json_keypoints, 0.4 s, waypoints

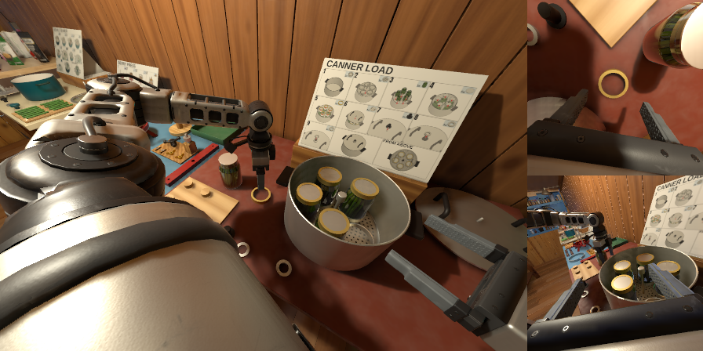R 355 -5 255, 17 97 -17, 99 -17 0, 105. L 360 382 107, 0 0 -100, 61 79 0, 87. Base. Head 49 45. Camera 94 61 519, 47 53 -70, 75 -66 0
{"right": {"points": [335.2, -121.0, 275.4, 293.5, 6.2, 254.8, 417.1, -15.2, 254.6]}, "left": {"points": [359.7, 381.4, 227.1, 392.3, 424.2, 107.3, 327.1, 339.4, 107.0]}, "base": [0.0, 0.0, 0.000], "head": [0.851, 0.780]}

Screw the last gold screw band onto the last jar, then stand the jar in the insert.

{"right": {"points": [335.1, -120.9, 275.5, 293.4, 6.3, 254.9, 417.0, -15.1, 254.7]}, "left": {"points": [359.9, 379.2, 190.1, 404.5, 408.4, 70.1, 315.1, 349.7, 70.2]}, "base": [0.0, 0.1, 0.000]}
